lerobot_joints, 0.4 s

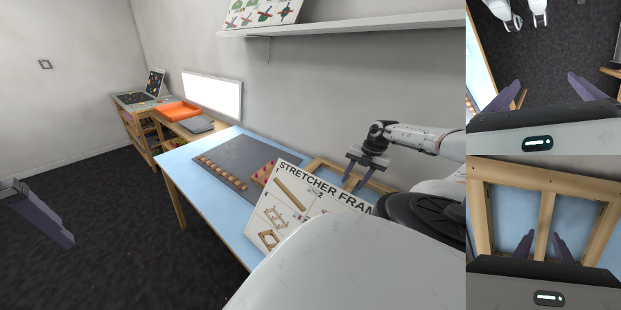R joints 82 112 -103 62 -77 73 41, 109 -777 862, 0 0 -100, -100 6 0, 49. L joints 110 31 -88 99 -71 99 -110, 426 113 1088, 0 0 -100, 0 100 0, 128. Torso joints 369. Base. Head -45 35. Camera 132 -62 1355, 58 -58 -57, -71 -71 0
{"right_j1.pos": 82.4, "right_j2.pos": 112.5, "right_j3.pos": -103.4, "right_j4.pos": 61.9, "right_j5.pos": -77.5, "right_j6.pos": 73.4, "right_j7.pos": 40.5, "right_grip.pos": 38, "left_j1.pos": 110.4, "left_j2.pos": 31.1, "left_j3.pos": -87.7, "left_j4.pos": 99.4, "left_j5.pos": -70.6, "left_j6.pos": 99.5, "left_j7.pos": -109.8, "left_grip.pos": 100, "t1.pos": 368.7, "forward.pos": 0.0, "left.pos": 0.0, "turn_left.pos": 0.0, "pan.pos": -44.9, "tilt.pos": 35.0}

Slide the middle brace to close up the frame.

{"right_j1.pos": 84.2, "right_j2.pos": 110.0, "right_j3.pos": -112.5, "right_j4.pos": 59.5, "right_j5.pos": -73.2, "right_j6.pos": 67.0, "right_j7.pos": 39.1, "right_grip.pos": 38, "left_j1.pos": 110.4, "left_j2.pos": 31.1, "left_j3.pos": -87.7, "left_j4.pos": 99.4, "left_j5.pos": -70.6, "left_j6.pos": 99.5, "left_j7.pos": -109.7, "left_grip.pos": 100, "t1.pos": 368.8, "forward.pos": 0.0, "left.pos": 0.0, "turn_left.pos": 0.0, "pan.pos": -44.9, "tilt.pos": 35.0}
